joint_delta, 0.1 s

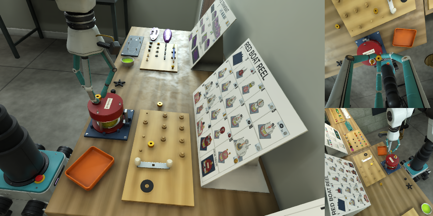R joints 123 34 -100 127 110 -81 -130, 463 -45 158, 0 0 -100, -77 -64 0, 14, tips 0 -14 199, 11 7 199, -12 7 200. Torso joints 261. Base. Camera 662 -470 530, -2 73 -68, 99 8 6

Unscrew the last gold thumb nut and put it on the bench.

R482408512379504484475486t500507498i489495496m512492496 B500500500
